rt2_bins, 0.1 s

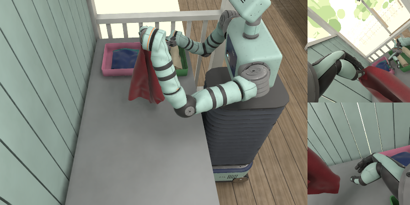R 485 -115 186, 24 87 -43, 96 -27 0, 21, tips 13 22 105, 18 56 105, 3 56 105. L 512 97 473, 13 -39 -91, -28 87 -41, 0, tips 13 -34 103, 17 -45 104, 4 -44 104. Base. Camera 483 920 1067, 0 -65 -76, -100 2 -2

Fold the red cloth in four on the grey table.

0 128 128 128 128 128 128 187 128 128 128 128 128 128 128 128 128 128 128 128 128 128 128 255 128 128 128 128 128 128 128 128 128 128 128 128
